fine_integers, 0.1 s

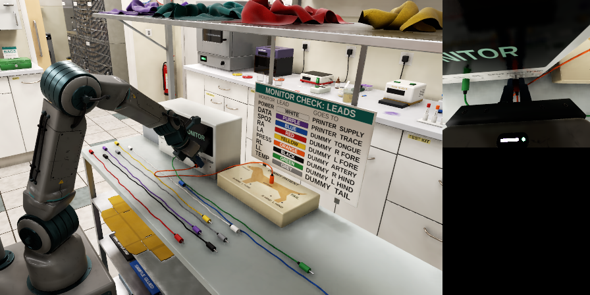R 568 54 914, 58 6 -82, 10 -99 0, 12. Base. Camera -20 -827 1437, 56 72 -40, 79 -61 1
56758,5441,91415,-29611,-1525,-9438,1164,0,0,0

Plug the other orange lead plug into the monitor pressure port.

57536,5472,91407,-29587,-1532,-9481,0,3,1,-1
